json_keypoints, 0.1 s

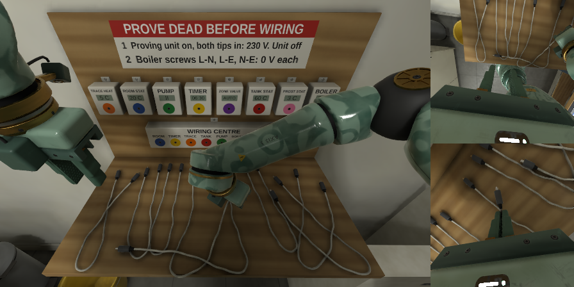R 450 -45 165, 36 -25 -90, -59 -81 -1, 3. L 345 208 365, 13 -3 -99, -13 -99 2, 31. Base. Head 0 39. Camera 150 0 591, 78 0 -63, 0 -100 0
{"right": {"points": [406.7, -15.4, 272.8, 456.5, -36.0, 164.9, 442.7, -54.7, 164.6]}, "left": {"points": [329.7, 211.7, 484.3, 341.8, 182.3, 365.8, 348.2, 232.8, 364.9]}, "base": [0.0, 0.0, 0.000], "head": [-0.001, 0.681]}

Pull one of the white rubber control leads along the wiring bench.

{"right": {"points": [380.4, -37.7, 270.3, 419.3, -74.0, 162.3, 403.2, -85.9, 162.3]}, "left": {"points": [330.0, 211.7, 484.2, 342.1, 182.4, 365.7, 348.5, 232.9, 364.8]}, "base": [0.1, 0.0, 0.000], "head": [0.001, 0.680]}
